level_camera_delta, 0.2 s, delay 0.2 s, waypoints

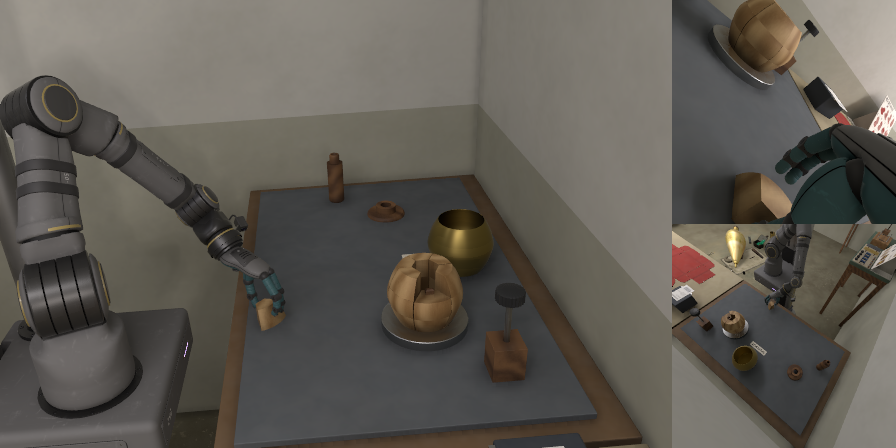R -160 649 953, 15 98 -14, 75 -21 -63, 47, tips 13 10 105, 17 69 106, 4 69 106. Base. Camera 694, -2 46 89, 100 5 0

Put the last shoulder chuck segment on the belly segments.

R500511500500499500486t500507500i500493500m500492500 B500499500
